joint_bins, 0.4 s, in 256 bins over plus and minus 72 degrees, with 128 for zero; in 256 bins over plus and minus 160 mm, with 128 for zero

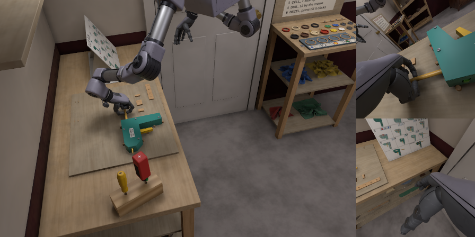R joints -29 1 136 -157 91 -165, 222 -64 1049, -37 44 -82, 92 6 -39, 96, tips 15 -12 123, 26 105 124, 5 106 125, -16 106 122, -40 102 103. L joints -20 48 87 82 -86 -121, 198 475 884, -1 1 -100, 35 94 0, 0, tips 15 -40 107, 22 -62 109, 5 -44 66, -12 -41 59, -27 -39 53. Torso joints 730. Base. Camera -706 1142 1846, 47 -57 -68, -79 -61 -4

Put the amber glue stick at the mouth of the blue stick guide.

128 128 128 128 128 128 255 128 128 128 128 128 128 128 128 128 128 128 128 128 128 128 126 130 128 130 130 126 0 128 127 127 128 128 128 128 128 128 128 128 128 128 128 128 128 128 128 128
